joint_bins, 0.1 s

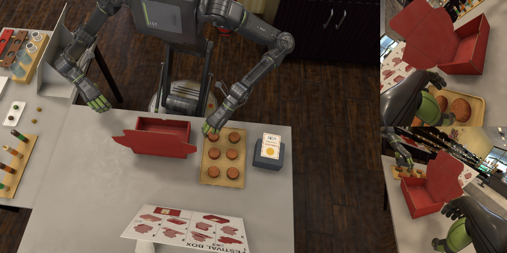R joints 16 40 -7 113 79 -76 -20, 428 -182 956, -3 32 -95, 63 74 23, 57, tips 15 11 124, 21 83 125, 4 83 125, -12 83 121, -27 85 109. L joints -20 61 0 122 56 -39 -10, 388 301 863, 21 -1 -98, -80 57 -18, 61, tips 15 -9 124, 24 -85 125, 6 -85 125, -10 -40 66, -22 -39 59. Torso joints 459. Base. Camera 917 401 2011, -41 -16 -90, -29 96 -4

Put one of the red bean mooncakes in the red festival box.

128 128 128 128 128 128 128 151 128 128 128 128 128 128 128 128 128 128 128 128 128 128 128 126 127 130 129 124 128 130 199 128 128 128 128 128 128 128 128 128 128 128 128 128 128 128 128 128 128 128
